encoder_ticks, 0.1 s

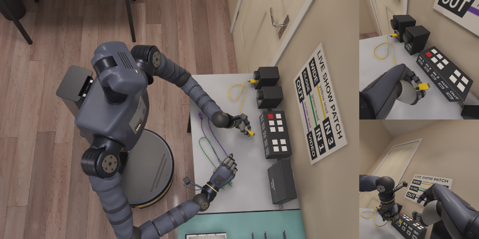R joints 38 41 -61 98 -3 26 67, 514 4 1007, 21 87 -44, 29 37 88, 13, tips 15 27 124, 15 67 125, 6 43 74, -10 40 66, -21 39 59. L joints 21 23 -36 105 -9 -90 141, 586 204 880, 69 -27 -67, -8 -95 29, 6, tips 15 -33 124, 15 -61 126, 7 -46 63, -10 -43 56, -22 -42 51. Torso joints 734. Base. Camera 388 -413 2322, -9 37 -93, 95 31 3
2477,2514,1355,3158,2010,2341,2809,13,15,27,124,15,67,125,6,43,74,-10,40,66,-21,39,59,2292,2309,1640,3243,1942,1020,3648,6,15,-33,124,15,-61,126,7,-46,63,-10,-43,56,-22,-42,51,734,0,0,2048

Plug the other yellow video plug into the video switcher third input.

2453,2608,1385,3215,2034,2378,2822,13,15,28,124,15,66,125,6,43,73,-10,41,66,-22,40,58,2347,2214,1585,3106,1796,911,3725,0,19,-66,109,23,-26,108,7,-45,64,-11,-43,56,-21,-41,52,734,0,0,2048
